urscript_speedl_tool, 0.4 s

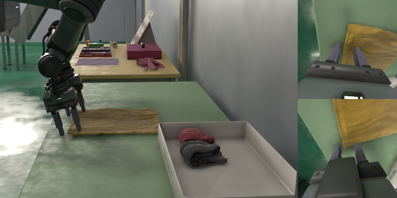R -243 438 1384, 24 97 2, 97 -24 7, 44. L -259 438 1606, 24 97 2, 97 -24 7, 44. Base. Camera 1260, 0 24 97, 100 0 0

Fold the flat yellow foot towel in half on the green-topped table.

speedl(in_tool([-0.001, 0.014, -0.038, 0.01, 0.00, 0.00]), a=5) # right
rq_move(180) # right
speedl(in_tool([0.002, 0.013, -0.038, 0.00, 0.00, 0.00]), a=5) # left
rq_move(180) # left
set_base([0.000, 0.000, 0.000])
